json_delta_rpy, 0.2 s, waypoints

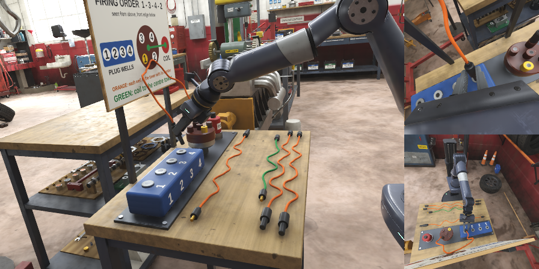R 733 -101 951, 66 -25 -70, -35 -94 1, 21. Camera 488 740 1221, 20 -93 -32, -98 -17 -10

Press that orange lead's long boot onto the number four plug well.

{"arm": {"position": {"x": 0.2, "y": -0.3, "z": -0.2}, "rotation": {"roll": 0.1, "pitch": 0.0, "yaw": -0.1}, "grip": 0.00}}
